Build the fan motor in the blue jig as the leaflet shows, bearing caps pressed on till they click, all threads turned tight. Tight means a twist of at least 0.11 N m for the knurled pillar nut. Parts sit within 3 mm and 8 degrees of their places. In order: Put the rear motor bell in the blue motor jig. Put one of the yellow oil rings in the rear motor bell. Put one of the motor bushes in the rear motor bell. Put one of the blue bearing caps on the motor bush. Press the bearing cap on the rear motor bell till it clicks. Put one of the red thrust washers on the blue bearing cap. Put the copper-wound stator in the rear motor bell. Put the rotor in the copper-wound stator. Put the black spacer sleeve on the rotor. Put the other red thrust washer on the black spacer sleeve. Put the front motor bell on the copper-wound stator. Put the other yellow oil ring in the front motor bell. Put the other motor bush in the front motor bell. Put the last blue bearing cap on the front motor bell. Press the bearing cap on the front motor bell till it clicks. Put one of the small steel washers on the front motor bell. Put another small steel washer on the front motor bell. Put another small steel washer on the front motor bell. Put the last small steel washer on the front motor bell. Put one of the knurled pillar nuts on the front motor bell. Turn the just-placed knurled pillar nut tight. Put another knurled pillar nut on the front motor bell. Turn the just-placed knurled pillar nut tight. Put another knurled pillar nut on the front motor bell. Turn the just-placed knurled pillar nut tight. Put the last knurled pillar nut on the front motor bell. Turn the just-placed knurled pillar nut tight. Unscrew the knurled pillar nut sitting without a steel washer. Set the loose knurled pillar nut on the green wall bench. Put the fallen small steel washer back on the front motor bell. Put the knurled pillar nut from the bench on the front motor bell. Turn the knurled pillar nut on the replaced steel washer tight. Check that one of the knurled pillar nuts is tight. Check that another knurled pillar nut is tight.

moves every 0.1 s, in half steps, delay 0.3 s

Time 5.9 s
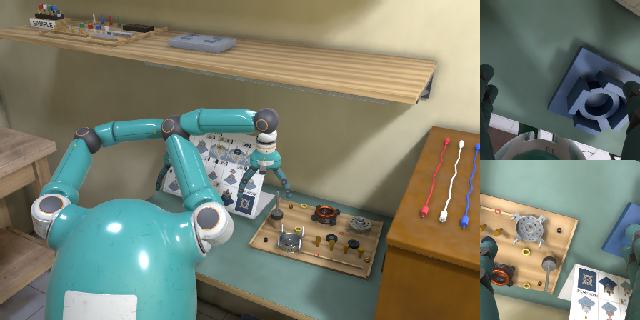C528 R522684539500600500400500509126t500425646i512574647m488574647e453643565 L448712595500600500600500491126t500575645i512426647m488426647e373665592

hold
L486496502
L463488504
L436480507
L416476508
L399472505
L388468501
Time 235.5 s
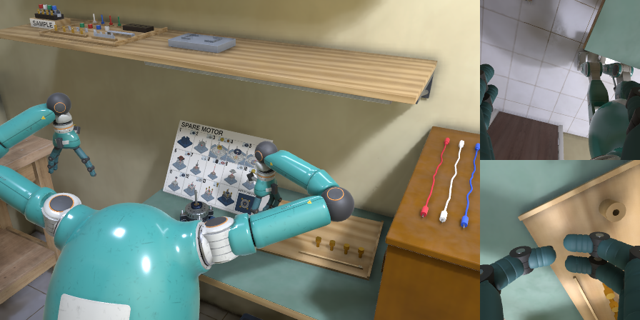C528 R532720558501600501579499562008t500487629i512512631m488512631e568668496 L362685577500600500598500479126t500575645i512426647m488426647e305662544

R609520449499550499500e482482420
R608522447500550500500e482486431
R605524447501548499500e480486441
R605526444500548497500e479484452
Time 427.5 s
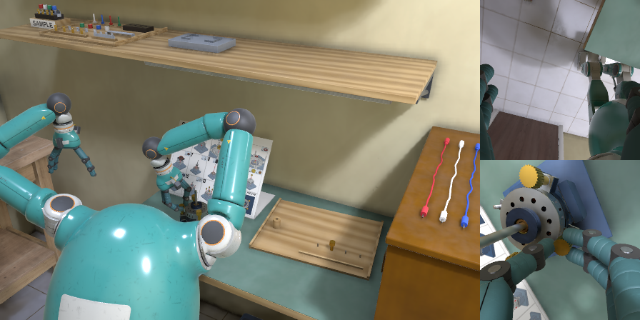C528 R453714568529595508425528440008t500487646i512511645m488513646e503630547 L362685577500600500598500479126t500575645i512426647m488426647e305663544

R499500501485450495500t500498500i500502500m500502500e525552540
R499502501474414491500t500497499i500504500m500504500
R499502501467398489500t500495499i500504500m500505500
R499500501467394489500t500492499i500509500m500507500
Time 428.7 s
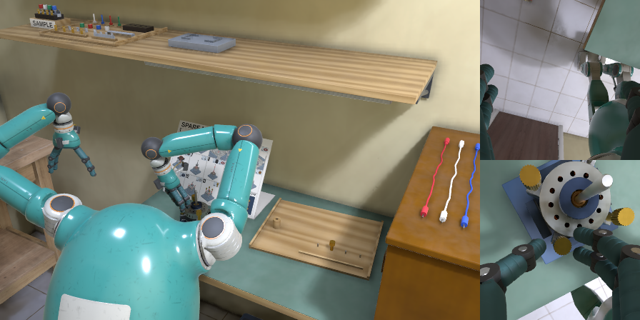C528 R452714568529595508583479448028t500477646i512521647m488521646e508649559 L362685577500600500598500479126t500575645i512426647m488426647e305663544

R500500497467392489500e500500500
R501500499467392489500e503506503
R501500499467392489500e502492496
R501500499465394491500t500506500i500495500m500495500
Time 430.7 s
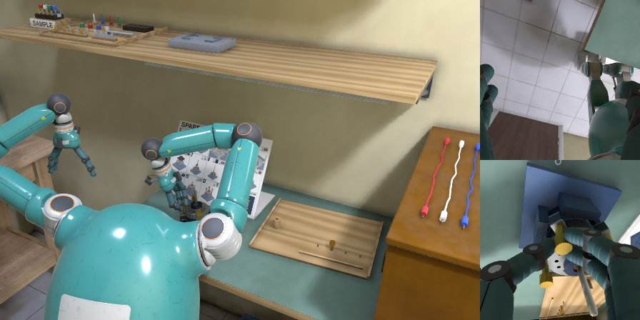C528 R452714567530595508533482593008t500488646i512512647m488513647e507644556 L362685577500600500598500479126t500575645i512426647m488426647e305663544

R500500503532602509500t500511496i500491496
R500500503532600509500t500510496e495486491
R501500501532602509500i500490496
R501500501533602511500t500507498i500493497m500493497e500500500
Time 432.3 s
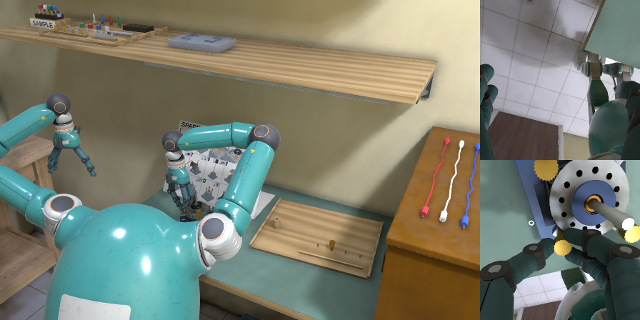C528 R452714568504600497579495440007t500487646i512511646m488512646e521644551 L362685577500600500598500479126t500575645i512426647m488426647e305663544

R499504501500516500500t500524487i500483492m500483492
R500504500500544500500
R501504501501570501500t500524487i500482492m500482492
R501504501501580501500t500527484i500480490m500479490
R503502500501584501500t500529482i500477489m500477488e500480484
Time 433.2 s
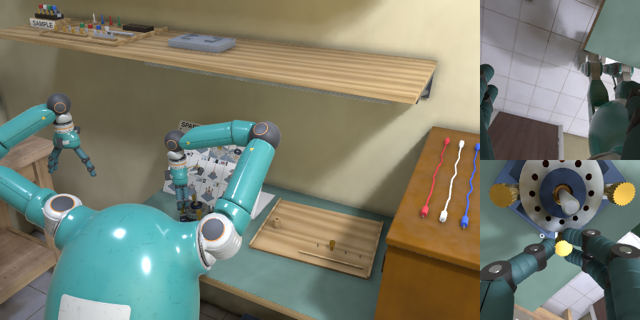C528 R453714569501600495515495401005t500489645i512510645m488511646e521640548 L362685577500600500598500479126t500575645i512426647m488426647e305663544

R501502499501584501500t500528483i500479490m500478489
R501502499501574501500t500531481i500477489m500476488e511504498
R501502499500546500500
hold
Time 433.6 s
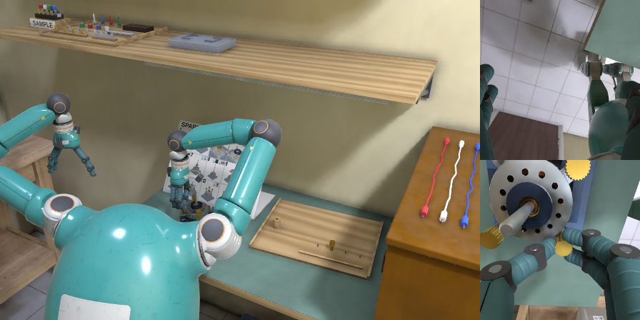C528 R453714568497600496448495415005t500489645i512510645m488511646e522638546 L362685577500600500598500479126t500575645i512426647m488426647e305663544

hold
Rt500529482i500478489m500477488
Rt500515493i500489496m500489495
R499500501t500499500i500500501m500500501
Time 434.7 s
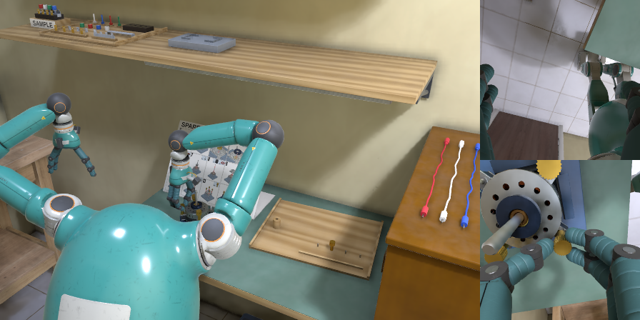C528 R453714568499600495466495406016t500483645i512515646m488516646e523641548 L362685577500600500598500479126t500575645i512426647m488426647e305663544

R497500500499392499500e493520517
R496502498499392499500
R497502497500402500500t500504500i500496500m500496500
R500500497500438500500i500495500m500495500
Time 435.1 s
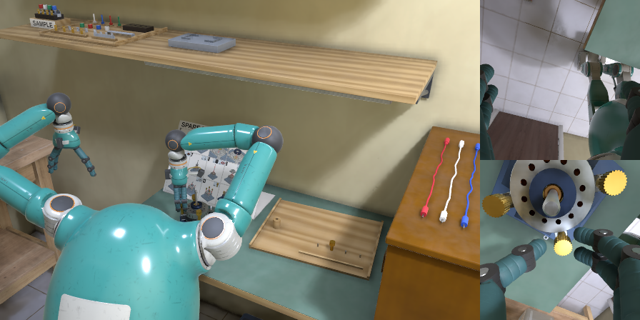C528 R453714568502600496544495410028t500477645i512522646m488522647e523647553 L362685577500600500598500479126t500575645i512426647m488426647e305663544

Rt500504500i500495500m500495500
Rt500504500i500495500m500495500
Rt500504500i500495500m500495500
R499500501500500500500t500504500i500495500m500495500
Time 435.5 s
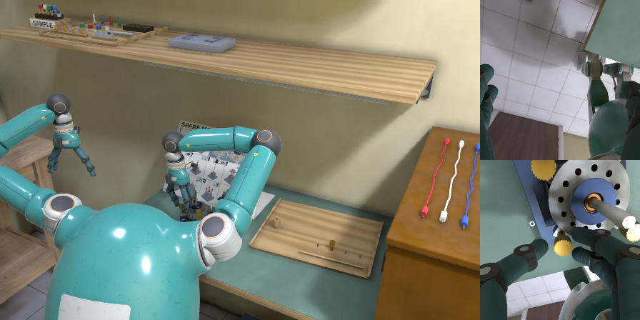C528 R452714568504600498580495440021t500480645i512518646m488518647e523650554 L362685577500600500598500479126t500575645i512426647m488426647e305663544

Rt500504500i500495500m500495500
R500500500t500504500i500499500m500499500
Rt500502500i500500499
Rt500511495i500490496m500490496
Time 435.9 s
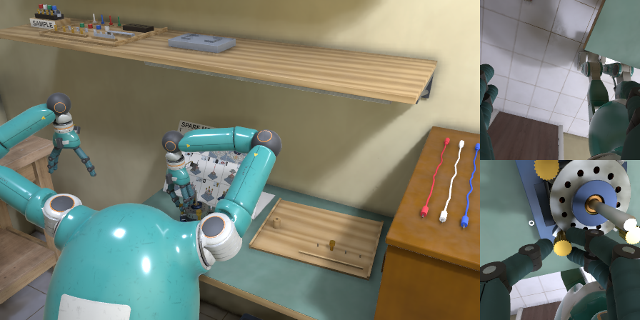C528 R452714568504600498580495441012t500485645i512513647m488513647e522650555 L362685577500600500598500479126t500575645i512426647m488426647e305663544

Rt500522488i500480491m500480491
Rt500530481i500474487m500473486
Rm500475487
Ri500477488m500475487
hold
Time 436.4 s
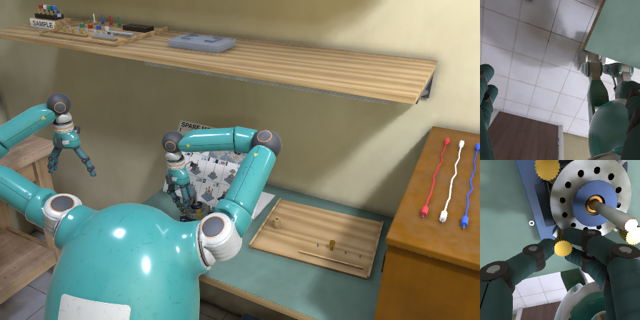C528 R452714568504600498580495440005t500488644i512510646m488511646e522650554 L362685577500600500598500479126t500575645i512426647m488426647e305663544

hold
R499502499500504500500
R499504501500514500500
R500504500500540500500
R501504501501568501500e501482489
R501504501501582501500
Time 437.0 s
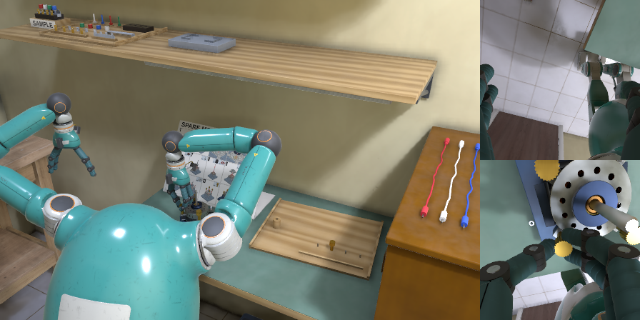C528 R452714568504600497577495437005t500489644i512510646m488511646e522650555 L362685577500600500598500479126t500575645i512426647m488426647e305663544

R501504501501584501500
R501504501501584501500
R501502501501584501500e502480485
R503502500501584501500
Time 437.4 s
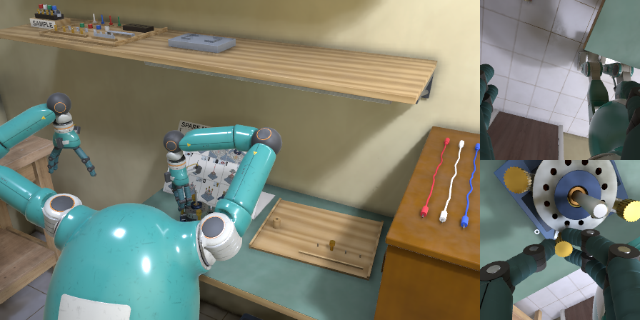C528 R453714569502600496533495406005t500489644i512510646m488511646e523647552 L362685577500600500598500479126t500575645i512426647m488426647e305662544

R503504500501584501500
R503502500501584501500
R503502500500580500500e498476483
R501502501500550500500
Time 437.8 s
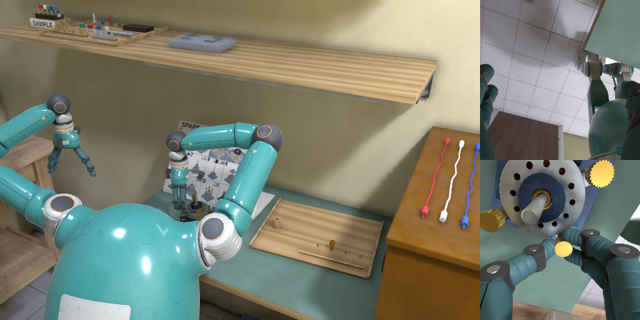C528 R453714568499600496479496402005t500489644i512510646m488511646e524643549 L362685577500600500598500479126t500575645i512426647m488426647e305663544

hold
hold
hold
R499500501t500515493i500488495m500486494
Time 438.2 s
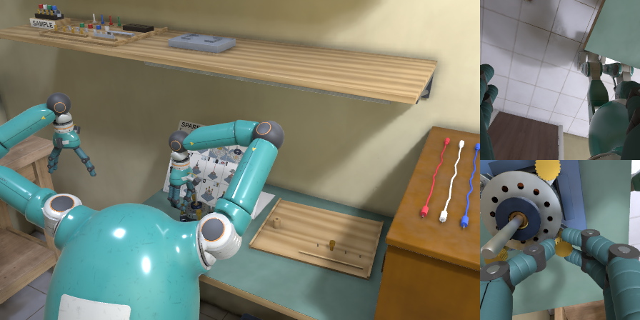C528 R453715568497600496438495422005t500489644i512510646m488511646e524639546 L362685577500600500598500479126t500575645i512426647m488426647e305663544

R499498501t500500499i500499500m500499500
R499498501t500499500i500501500m500501500
Rt500498500i500503500m500503500
Rt500498500i500503500m500504500
Rt500493500i500508500m500509500
Rt500492501i500509500m500509500
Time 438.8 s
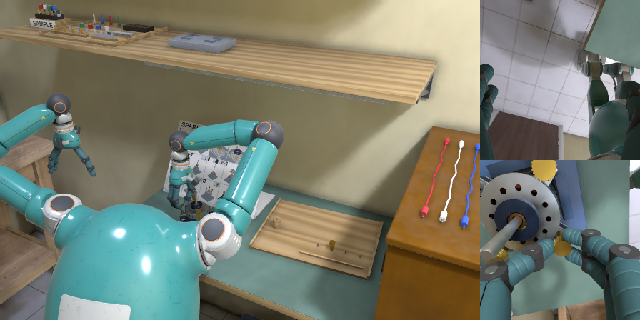C528 R453714568497600496438495422009t500486645i512511646m488512647e523639546 L362685577500600500598500479126t500575645i512426647m488426647e305663544

Rt500494501i500508500m500505500
R500500500502500496500i500504501
R497500497508500482500i500501500
R493500495513500467500e438488520
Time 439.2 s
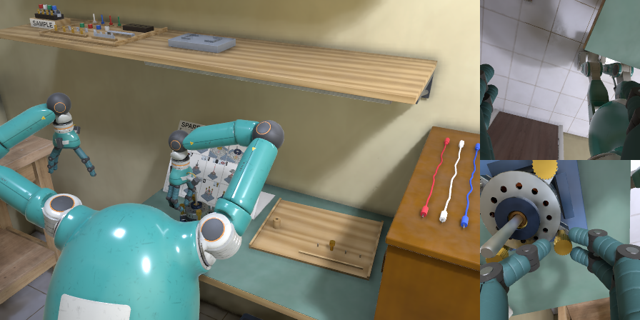C528 R453714568497600496438495421026t500479645i512521646m488521647e523639546 L362685577500600500598500479126t500575645i512426647m488426647e305663544

R490500495515500457500i500499500e424500532
R492502499515500460500e422498526
R496500501510500475500
hold
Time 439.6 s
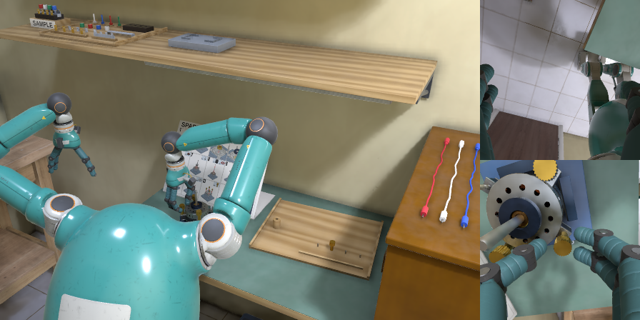C528 R453714568514599503439511422027t500478645i512522646m488521647e512637550 L362685577500600500598500479126t500575645i512426647m488426647e305663544

R501500499
R500500500500500500500
hold
hold
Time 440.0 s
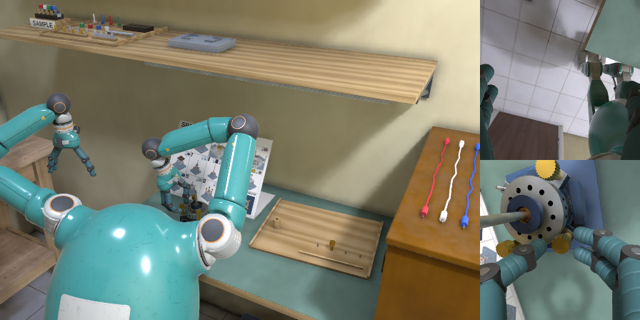C528 R453714568529595509442525423027t500478645i512521647m488521647e505636552 L362685577500600500598500479126t500575645i512426647m488426647e305663544

R500500500497492500500
R500502500486456496500
R500502500474416491500
R500502500467396489500
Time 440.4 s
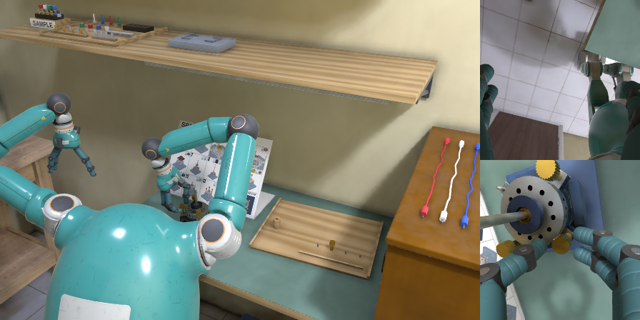C528 R452714568529595509442525422027t500478645i512521647m488521647e505637552 L362685577500600500598500479126t500575645i512426647m488426647e305663544

R497500500465392488500
R497500500465392488500
R497502500467392489500t500504500i500496500m500495500e503526516
R499502499467392489500t500505500i500495500
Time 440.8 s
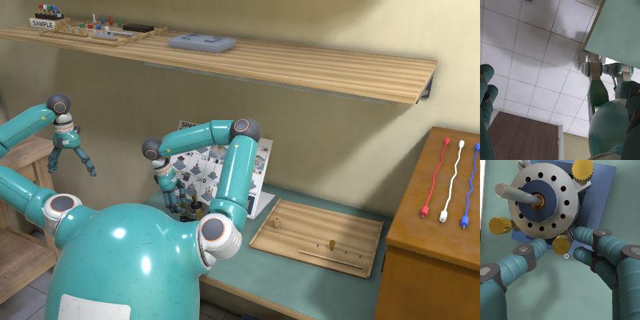C528 R452714568529595509511506401027t500478645i512521647m488521647e507643556 L362685577500600500598500479126t500575645i512426647m488426647e305663544

R500500497465392488500t500505500i500495500m500495500
R499502499465392488500t500505500i500495500m500494500
R499502499465392491500t500505500i500495500m500495500e501510504
R499500499465392491500t500505500i500495500m500494500e501498499
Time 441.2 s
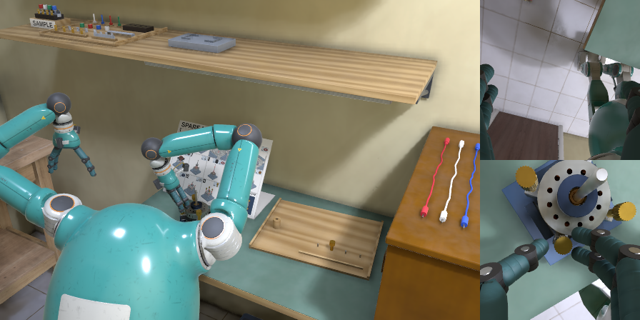C528 R452714568530595509578481441018t500482645i512517647m488517647e508649559 L362685577500600500598500479126t500575645i512426647m488426647e305663544

R500498497469398490500t500505500i500500499m500499500
R500500500481436493500t500503498i500497498m500497498
R501502501495484497500t500507496i500493497m500494497
R501500501511540504500t500510495i500490497m500491496
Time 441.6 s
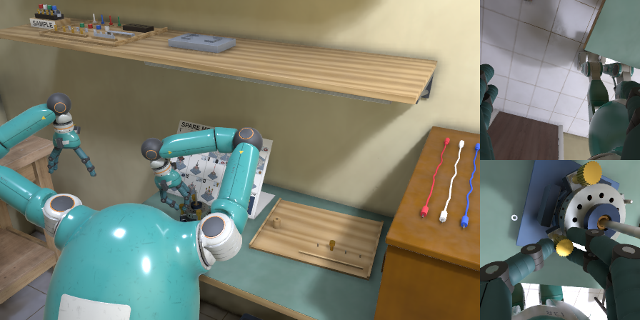C528 R452714567529595509593470519011t500486646i512515647m488513647e509652561 L362685577500600500598500479126t500575645i512426647m488426647e305662544

R499500501526580509500e497474487
R500498503532598509500i500493498
R500498503532600509500t500506497i500495498m500495498
R501498501532602512500
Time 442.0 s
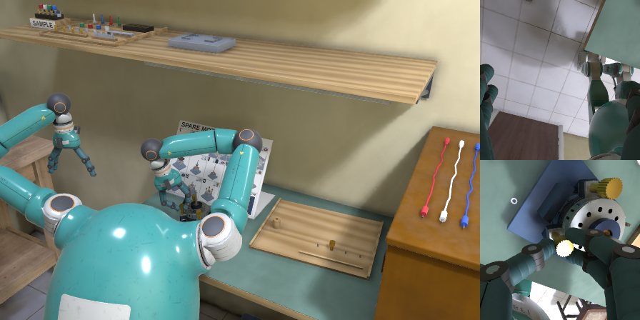C528 R452715568529595509596471498008t500487645i512513646m488512646e508650560 L362685577500600500598500479126t500575645i512426647m488426647e305663544

R501498501533602511500t500506498
R500498500533602511500
R500500500532600509500
R500500500531600510500
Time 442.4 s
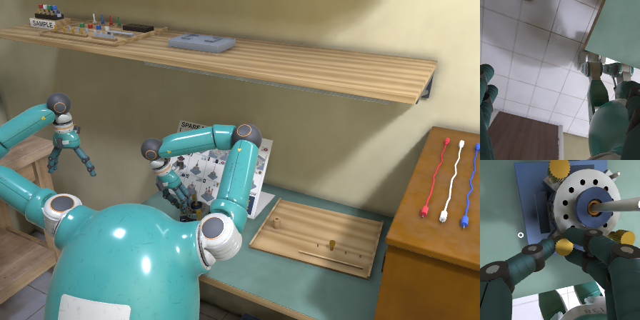C528 R452715568529595509567486427008t500487645i512513646m488512646e508645557 L362685577500600500598500479126t500575645i512426647m488426647e305663544

R500498500533600511500
R500498500533602511500t500508497i500496499
R500500500531600510500t500509496m500495499
R500500500532602512500t500511495i500496498e500492494
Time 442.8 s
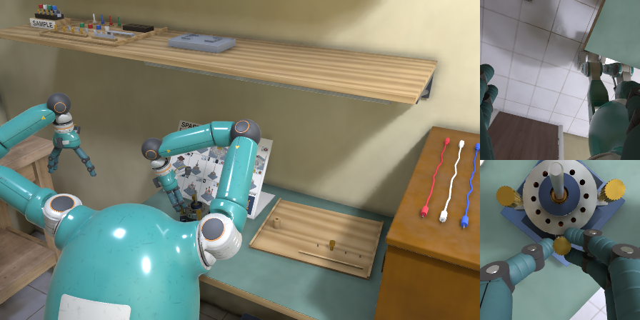C528 R452715568529595509508506401009t500486645i512512646m488511646e506640554 L362685577500600500598500479126t500575645i512426647m488426647e305663544

R501498499531594510500t500508496i500498499m500497499e503502500
R501500499518560505500t500509496i500497499m500496499
R499500499507522502500t500511495
Rt500509496i500498500m500497499
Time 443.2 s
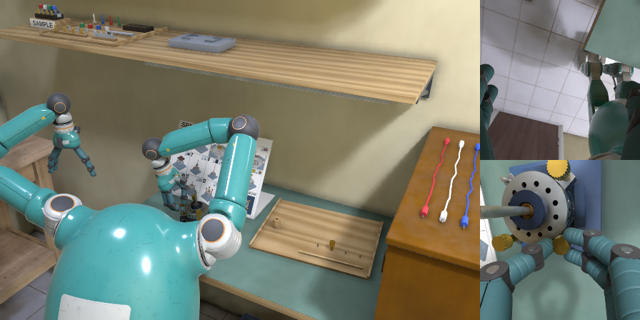C528 R453714568529595509432527432009t500486646i512512645m488511646e506638552 L362685577500600500598500479126t500575645i512426647m488426647e305663544

hold
Rt500507497
Rt500503499i500499500m500499500
R500498500497490497500t500499500i500501500m500501500
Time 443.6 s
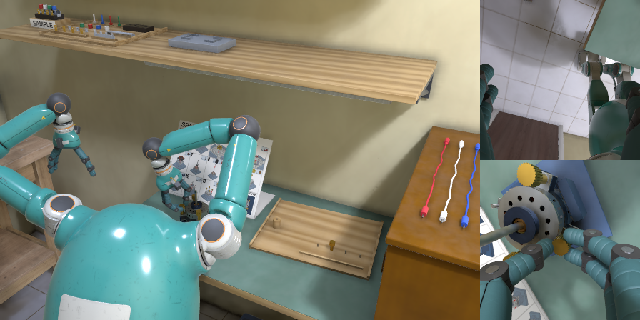C528 R453714568529595509425528440009t500486646i512512646m488511646e506638552 L362685577500600500598500479126t500575645i512426647m488426647e305663544

R500498500486452493500t500498500i500502500m500502500
R499500501472410490500t500497500i500503500m500504500
R499502501464390489500t500496500i500504500m500504500
R497502500464386489500t500494499i500507500m500509500
R497502500465386488500m500507500
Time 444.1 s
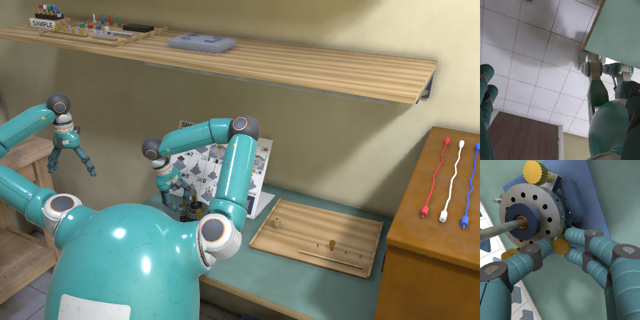C528 R452714568529595509452523415014t500483646i512514646m488513646e507640554 L362685577500600500598500479126t500575645i512426647m488426647e305663544

R499500499465386488500i500504501e503528516
R499500499462388488500t500499500
R499502499462386488500
R499502499464386489500e503526513
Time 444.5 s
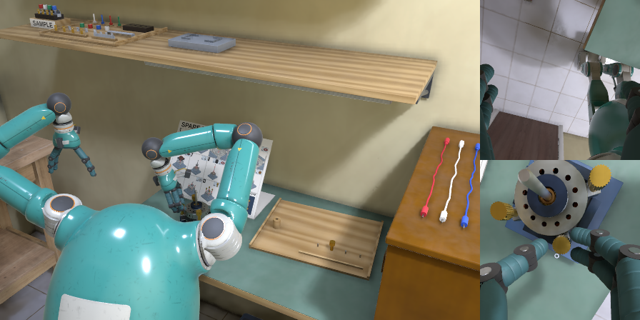C528 R452715568529595509524502403026t500478645i512520646m488520646e508648559 L362685577500600500598500479126t500575645i512426647m488426647e305663544

R499500499464386489500t500503500i500496500m500497500
R499500499465386488500t500504500i500495500m500496500e501508504
R500502500464386489500t500504500i500495500e501504501
R501500499464386489500t500504500i500495500m500496500e501498499
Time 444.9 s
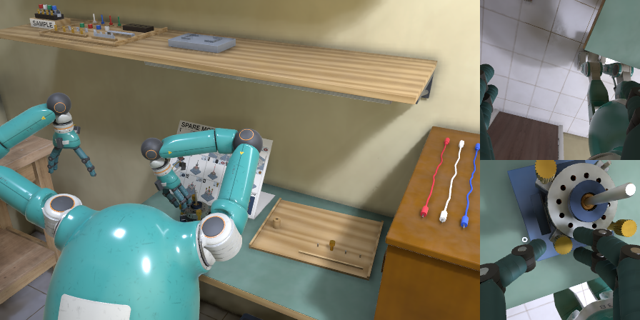C528 R452714568529595509587477456027t500477645i512521647m488521646e509654562 L362685577500600500598500479126t500575645i512426647m488426647e305663544

R501500499464386489500t500504500i500495500m500496500e501498499
R500498497465386488500t500504501i500495500m500496501
R500500497467392489500t500504500i500494499m500496500e501498499
R501500499478434493500t500505500i500499500m500501500e499478490
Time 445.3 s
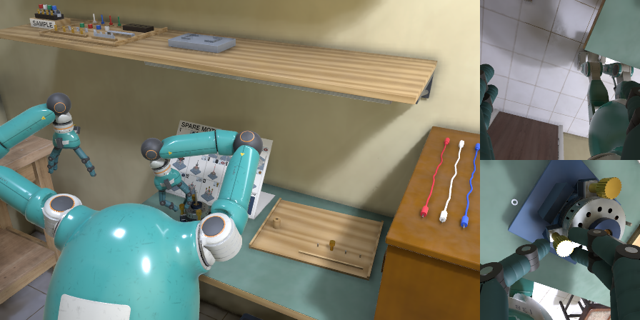C528 R452715568529595509585470542017t500482645i512515647m488517646e509654562 L362685577500600500598500479126t500575645i512426647m488426647e305662544

R500500500495484497500t500501500i500499500m500499500e495468486
R499500501514542504500t500505498i500496498m500496498e494462481
R500500503528588510500t500507496i500493497m500492497
R500500503535608512500
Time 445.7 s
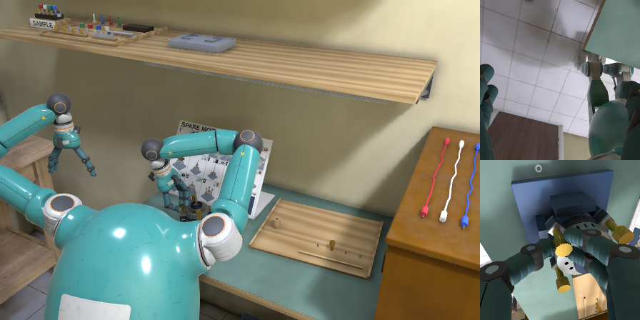C528 R452715567530595509543479588011t500486646i512512647m488515647e508651560 L362685577500600500598500479126t500575645i512426647m488426647e305662544

R499500501536610511500t500507497
R499498501536610511500
R500498500535610512500
R500498500535612512500i500494498m500493498
